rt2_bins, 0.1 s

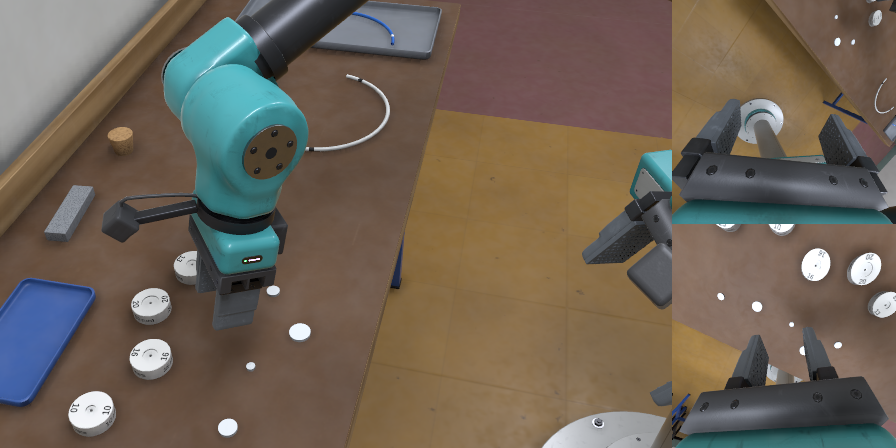R 778 28 133, 21 7 -98, 25 -97 -1, 44. L 494 244 285, 34 -26 -91, 7 -95 30, 94. Camera 761 513 655, -14 -73 -67, -98 20 0

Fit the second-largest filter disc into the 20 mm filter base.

0 133 141 117 127 129 127 137 128 128 128 128 128 128 0
